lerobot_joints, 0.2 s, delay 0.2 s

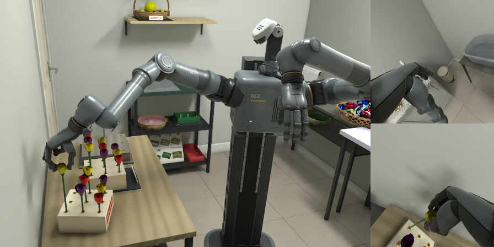R joints -60 131 24 65 98 -52 78, 498 -754 256, 1 -1 -100, 17 -99 1, 28, tips 16 23 124, 25 67 125, 6 68 124, -13 42 57. L joints 103 42 -57 87 -107 98 -115, 526 -53 430, 0 0 -100, -100 0 0, 96, tips 17 13 122, 29 -106 123, 6 -107 125, -18 -107 121. Torso joints 674. Base. Camera 1461 -362 828, -92 1 -39, -1 100 4
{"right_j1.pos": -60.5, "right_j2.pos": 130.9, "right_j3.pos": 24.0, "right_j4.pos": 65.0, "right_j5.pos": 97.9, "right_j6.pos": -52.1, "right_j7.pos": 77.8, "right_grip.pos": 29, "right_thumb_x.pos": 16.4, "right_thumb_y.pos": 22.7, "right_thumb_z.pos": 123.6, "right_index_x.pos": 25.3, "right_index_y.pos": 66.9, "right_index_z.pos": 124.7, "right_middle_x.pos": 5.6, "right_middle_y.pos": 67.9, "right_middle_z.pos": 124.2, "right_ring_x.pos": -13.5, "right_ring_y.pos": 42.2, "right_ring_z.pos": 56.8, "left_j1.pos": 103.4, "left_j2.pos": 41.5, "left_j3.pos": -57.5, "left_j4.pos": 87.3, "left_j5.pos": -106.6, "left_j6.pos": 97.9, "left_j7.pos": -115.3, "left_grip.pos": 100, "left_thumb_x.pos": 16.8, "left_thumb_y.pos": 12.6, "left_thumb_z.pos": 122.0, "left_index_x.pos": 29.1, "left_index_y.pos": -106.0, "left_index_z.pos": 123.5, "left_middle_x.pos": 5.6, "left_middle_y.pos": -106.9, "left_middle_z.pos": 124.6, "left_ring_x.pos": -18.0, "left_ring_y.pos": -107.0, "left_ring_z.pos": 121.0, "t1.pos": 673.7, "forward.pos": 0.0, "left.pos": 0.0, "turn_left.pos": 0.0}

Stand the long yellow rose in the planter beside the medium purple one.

{"right_j1.pos": -62.0, "right_j2.pos": 131.2, "right_j3.pos": 23.9, "right_j4.pos": 65.2, "right_j5.pos": 97.9, "right_j6.pos": -50.7, "right_j7.pos": 78.7, "right_grip.pos": 14, "right_thumb_x.pos": 17.9, "right_thumb_y.pos": 34.4, "right_thumb_z.pos": 121.1, "right_index_x.pos": 24.3, "right_index_y.pos": 60.0, "right_index_z.pos": 123.0, "right_middle_x.pos": 5.6, "right_middle_y.pos": 63.6, "right_middle_z.pos": 122.8, "right_ring_x.pos": -13.3, "right_ring_y.pos": 41.5, "right_ring_z.pos": 57.3, "left_j1.pos": 103.3, "left_j2.pos": 41.5, "left_j3.pos": -57.5, "left_j4.pos": 87.3, "left_j5.pos": -106.6, "left_j6.pos": 97.9, "left_j7.pos": -115.3, "left_grip.pos": 100, "left_thumb_x.pos": 16.8, "left_thumb_y.pos": 12.6, "left_thumb_z.pos": 122.0, "left_index_x.pos": 29.1, "left_index_y.pos": -106.0, "left_index_z.pos": 123.5, "left_middle_x.pos": 5.6, "left_middle_y.pos": -106.9, "left_middle_z.pos": 124.6, "left_ring_x.pos": -18.0, "left_ring_y.pos": -107.0, "left_ring_z.pos": 121.0, "t1.pos": 673.7, "forward.pos": 0.0, "left.pos": 0.0, "turn_left.pos": 0.0}
